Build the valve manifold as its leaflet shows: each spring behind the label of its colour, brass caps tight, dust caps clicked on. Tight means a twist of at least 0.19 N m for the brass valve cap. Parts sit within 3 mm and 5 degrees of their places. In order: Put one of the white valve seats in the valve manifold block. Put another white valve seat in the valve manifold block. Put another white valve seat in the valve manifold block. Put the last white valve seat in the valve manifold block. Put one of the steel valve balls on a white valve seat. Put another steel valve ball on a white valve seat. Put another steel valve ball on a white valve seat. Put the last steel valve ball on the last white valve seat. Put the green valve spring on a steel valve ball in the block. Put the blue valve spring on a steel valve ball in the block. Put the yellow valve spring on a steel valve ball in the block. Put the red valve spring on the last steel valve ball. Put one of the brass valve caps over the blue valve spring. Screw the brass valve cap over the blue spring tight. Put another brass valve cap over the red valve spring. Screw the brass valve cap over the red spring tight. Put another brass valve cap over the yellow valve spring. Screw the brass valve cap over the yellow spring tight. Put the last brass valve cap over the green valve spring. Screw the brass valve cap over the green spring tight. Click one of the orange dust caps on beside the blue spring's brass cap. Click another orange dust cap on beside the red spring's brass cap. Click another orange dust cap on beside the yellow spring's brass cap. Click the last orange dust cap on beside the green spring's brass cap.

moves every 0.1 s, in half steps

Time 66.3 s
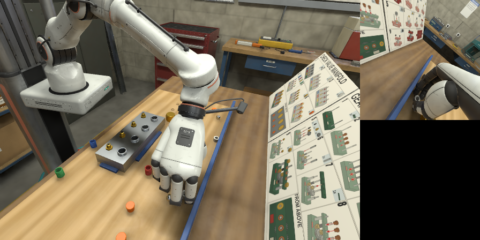C535 R511604323500600500473500404013t521547677i534581678m509582678r486557594l470555584e434510414

Rt500506498i499499499m500498498r500500499
Rt501511497i499498499m500496498r500500496l501501496
Ri500496499
R498494504r500500496l501501496
R496476505t500508498m500495498r500500496l501501496
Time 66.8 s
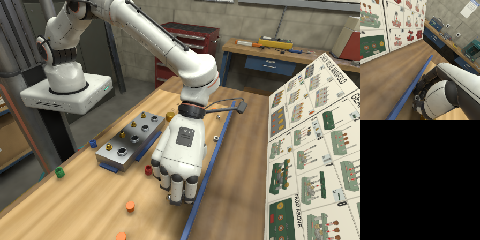C535 R511604323500600500473500404011t522550676i534582678m509582678r486557590l470556580e434510414

R491456511r500500496
R472444529r500501496l500501497
R451446553r499501496l500501497
R438458567
R433474574502502501500t500510497i499496498m499495498r499501496l500501497
